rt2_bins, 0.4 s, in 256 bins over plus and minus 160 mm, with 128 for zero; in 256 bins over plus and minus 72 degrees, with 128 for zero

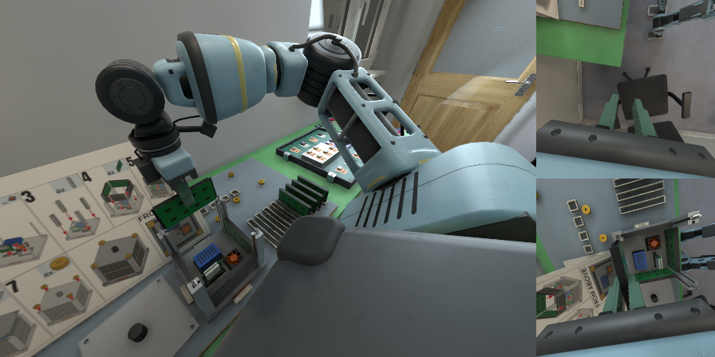R 474 -195 1013, -1 -5 -100, -98 18 0, 11. L 346 381 1083, 0 0 -100, -97 25 0, 26. Base. Head -55 38. Camera 178 -71 1278, 45 -65 -62, -82 -57 0

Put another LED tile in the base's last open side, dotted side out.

0 128 129 120 128 128 128 255 128 128 128 128 128 128 195 128 128 128 128 128
